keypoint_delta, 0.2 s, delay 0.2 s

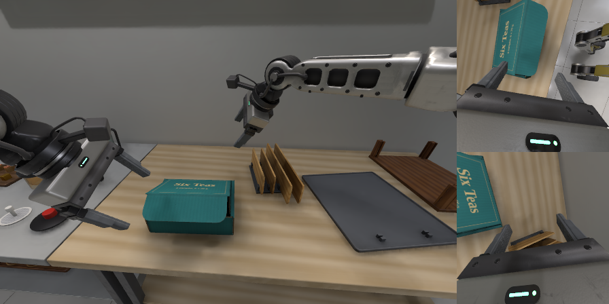R 31 197 483, -40 80 45, 5 -47 88, 92. L -184 234 244, 44 85 29, -4 35 -94, 97. Base. Camera 417, 0 49 87, 100 0 0

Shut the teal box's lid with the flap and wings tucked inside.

R505496499500500500501501500 L496497498500501496500498504
